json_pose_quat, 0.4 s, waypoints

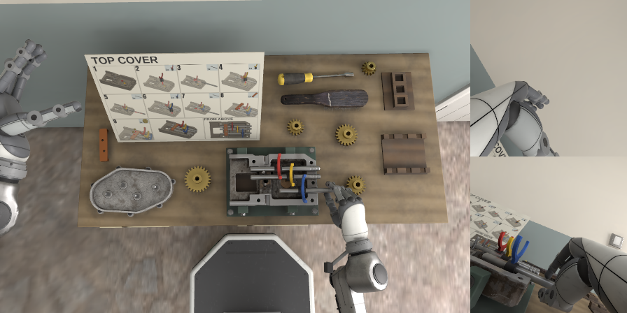R 401 -193 65, 69 28 -67, 70 -3 71, 9, tips 16 33 133, 17 69 135, 7 47 70, -11 45 64. L 548 350 509, 60 -80 9, -80 -60 3, 104, tips 9 10 133, 25 -112 135, 7 -113 135, -11 -113 131. Base. Camera 318 53 1051, 18 1 -98, -1 -100 -1
{"right": {"position": [0.401, -0.193, 0.065], "rotation": [0.174, 0.617, 0.674, 0.367], "gripper": 0.009, "thumb": [0.016, 0.033, 0.133], "index": [0.017, 0.069, 0.135], "middle": [0.007, 0.047, 0.070], "ring": [-0.011, 0.045, 0.064]}, "left": {"position": [0.548, 0.350, 0.509], "rotation": [0.339, 0.608, -0.294, 0.655], "gripper": 0.104, "thumb": [0.009, 0.010, 0.133], "index": [0.025, -0.112, 0.135], "middle": [0.007, -0.113, 0.135], "ring": [-0.011, -0.113, 0.131]}, "base": [0.000, 0.000, 0.000]}

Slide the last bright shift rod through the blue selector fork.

{"right": {"position": [0.404, -0.265, 0.068], "rotation": [0.173, 0.617, 0.674, 0.367], "gripper": 0.011, "thumb": [0.015, 0.032, 0.134], "index": [0.016, 0.070, 0.136], "middle": [0.007, 0.047, 0.079], "ring": [-0.011, 0.043, 0.071]}, "left": {"position": [0.548, 0.348, 0.510], "rotation": [0.339, 0.608, -0.295, 0.655]}}
